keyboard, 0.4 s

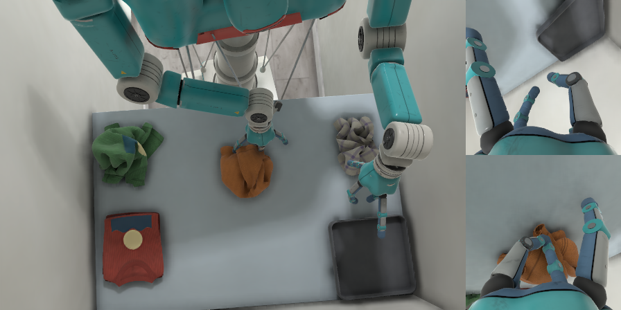R 82 1103 171, 8 94 -32, 15 -33 -93, 0, tips 0 0 122, 75 0 122, 0 4 127, -76 0 122. L 303 882 12, -11 86 -50, 98 18 9, 22, tips 0 17 123, 96 0 109, 0 -18 123, -96 0 109. Base. Camera 1932, 0 99 13, 100 0 0

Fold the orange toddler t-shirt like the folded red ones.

R> z12 thumb 0 -49 31 index 20 0 -13 middle 0 63 53 ring -17 0 -9
